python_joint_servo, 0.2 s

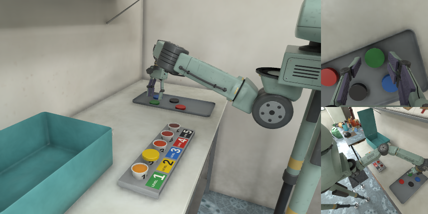R joints -5 108 102 70 76 93 -137, 781 -267 52, 5 17 -99, 97 -26 0, 61. Torso joints 589. Base. Camera 220 751 459, 43 -82 -38, -88 -48 5
arm.servo_j([-0.087, 1.878, 1.776, 1.221, 1.330, 1.618, -2.399])
arm.gripper.move(0.061)
torso.move(0.589)
base.move(0.000, 0.000, 0.000)

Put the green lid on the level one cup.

arm.servo_j([-0.089, 1.858, 1.790, 1.230, 1.343, 1.596, -2.405])
